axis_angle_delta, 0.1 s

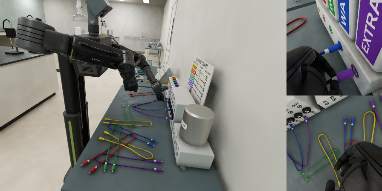R 327 -253 364, -24 92 -32, 43 -19 -88, 11, tips 14 23 91, 15 56 92, 5 37 62, -8 34 55, -18 33 50. L 578 235 36, 47 -19 -86, -1 -98 21, 0, tips 13 -32 89, 16 -44 92, 6 -38 53, -9 -36 47, -18 -35 43. Base. Camera 405 -978 628, -1 91 -41, 99 6 9

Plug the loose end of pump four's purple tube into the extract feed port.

right position: 0.1 0.0 0.0; thumb: 0.0 0.0 0.0; index: 0.0 -0.1 0.0; middle: 0.0 0.0 0.0; ring: -0.1 0.0 0.0; little: 0.0 0.0 0.1
left position: 0.5 -0.1 0.0; rotation: -0.22 -0.35 -0.91 0.2; gripper: 0.0; thumb: 0.3 -0.9 -0.4; index: 0.3 1.2 -0.8; middle: 0.0 0.0 0.1; ring: 0.0 0.1 0.0; little: 0.0 0.1 0.0
base: 0.0 0.0 0.0
